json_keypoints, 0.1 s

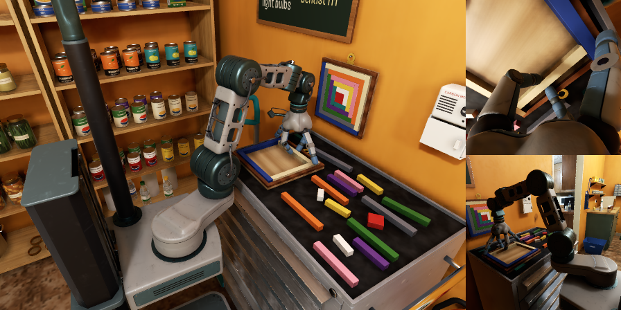R 572 166 993, 0 -2 -100, 100 2 0, 17, tips 0 -18 157, 116 0 145, 0 18 158, -116 0 145. Base. Camera -34 -585 1567, 35 77 -54, 90 -43 -2
{"arm": {"points": [571.6, 168.2, 1113.1, 553.2, 165.8, 993.1, 590.1, 166.7, 993.1], "thumb": [0.0, -17.5, 157.0], "index": [115.5, 0.0, 144.9], "middle": [0.0, 18.4, 157.7], "ring": [-115.6, 0.0, 145.1]}, "base": [0.0, 0.0, 0.000]}

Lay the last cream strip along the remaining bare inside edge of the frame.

{"arm": {"points": [573.2, 165.9, 1118.0, 550.9, 165.0, 997.9, 596.4, 165.7, 998.0], "thumb": [0.0, -22.3, 157.1], "index": [115.1, 0.0, 145.2], "middle": [0.0, 21.7, 157.5], "ring": [-115.6, 0.0, 145.2]}}
